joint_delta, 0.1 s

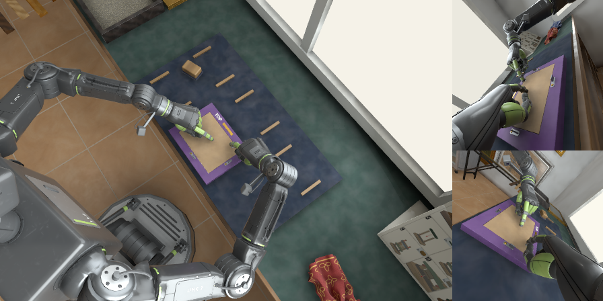R joints 40 38 -29 79 86 -78 -59, 527 -213 39, 4 14 -99, 27 95 14, 0, tips 33 78 94, 29 111 121, 5 40 64, -10 37 59, -22 38 55. L joints 61 33 -83 93 77 -26 -18, 495 -21 21, 17 -29 -94, -33 89 -33, 0, tips 33 -78 94, 29 -111 120, 5 -40 64, -10 -38 58, -22 -38 54. Torso joints 414. Base. Camera 259 -359 1042, 23 20 -95, 64 -77 -1

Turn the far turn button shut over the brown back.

R506497497493499493495500t501501500i498491502m500500500r500500500l500500500 L502496493494489486508500t500500500i499517505m500500500r500500500l500500501 B500500500
